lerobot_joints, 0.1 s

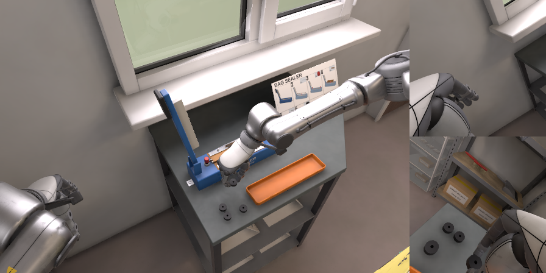R joints 57 47 -83 112 71 -38 -12, 526 -52 784, 0 -1 -100, 6 100 -1, 8, tips 16 34 133, 17 69 135, 7 49 68, -11 47 60. L joints 23 81 -33 130 51 -60 58, 562 367 971, -1 -9 -100, -100 6 0, 104, tips 9 10 133, 25 -112 135, 6 -113 135, -11 -113 131. Torso joints 731. Base. Camera 152 238 1506, 60 -32 -73, -52 -85 -5
{"right_j1.pos": 57.2, "right_j2.pos": 47.4, "right_j3.pos": -82.7, "right_j4.pos": 111.7, "right_j5.pos": 71.0, "right_j6.pos": -38.1, "right_j7.pos": -12.1, "right_grip.pos": 8, "right_thumb_x.pos": 16.0, "right_thumb_y.pos": 34.5, "right_thumb_z.pos": 133.5, "right_index_x.pos": 16.5, "right_index_y.pos": 69.0, "right_index_z.pos": 135.3, "right_middle_x.pos": 7.4, "right_middle_y.pos": 48.6, "right_middle_z.pos": 68.0, "right_ring_x.pos": -10.8, "right_ring_y.pos": 46.7, "right_ring_z.pos": 60.5, "left_j1.pos": 23.3, "left_j2.pos": 81.5, "left_j3.pos": -32.5, "left_j4.pos": 130.2, "left_j5.pos": 50.7, "left_j6.pos": -59.7, "left_j7.pos": 57.9, "left_grip.pos": 100, "left_thumb_x.pos": 8.8, "left_thumb_y.pos": 9.9, "left_thumb_z.pos": 133.1, "left_index_x.pos": 24.9, "left_index_y.pos": -112.4, "left_index_z.pos": 134.9, "left_middle_x.pos": 6.5, "left_middle_y.pos": -112.6, "left_middle_z.pos": 135.3, "left_ring_x.pos": -11.4, "left_ring_y.pos": -113.2, "left_ring_z.pos": 131.3, "t1.pos": 730.5, "forward.pos": 0.0, "left.pos": 0.0, "turn_left.pos": 0.0}

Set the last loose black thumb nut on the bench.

{"right_j1.pos": 49.7, "right_j2.pos": 46.0, "right_j3.pos": -81.5, "right_j4.pos": 114.6, "right_j5.pos": 54.0, "right_j6.pos": -39.2, "right_j7.pos": 2.4, "right_grip.pos": 0, "right_thumb_x.pos": 17.0, "right_thumb_y.pos": 47.5, "right_thumb_z.pos": 129.5, "right_index_x.pos": 18.4, "right_index_y.pos": 56.6, "right_index_z.pos": 132.0, "right_middle_x.pos": 7.4, "right_middle_y.pos": 48.7, "right_middle_z.pos": 68.0, "right_ring_x.pos": -10.8, "right_ring_y.pos": 46.8, "right_ring_z.pos": 60.5, "left_j1.pos": 23.3, "left_j2.pos": 81.4, "left_j3.pos": -32.6, "left_j4.pos": 130.1, "left_j5.pos": 50.7, "left_j6.pos": -59.7, "left_j7.pos": 57.9, "left_grip.pos": 100, "left_thumb_x.pos": 8.8, "left_thumb_y.pos": 9.9, "left_thumb_z.pos": 133.1, "left_index_x.pos": 24.9, "left_index_y.pos": -112.5, "left_index_z.pos": 134.8, "left_middle_x.pos": 6.5, "left_middle_y.pos": -112.5, "left_middle_z.pos": 135.3, "left_ring_x.pos": -11.4, "left_ring_y.pos": -113.1, "left_ring_z.pos": 131.3, "t1.pos": 730.6, "forward.pos": -0.1, "left.pos": 0.1, "turn_left.pos": 0.0}
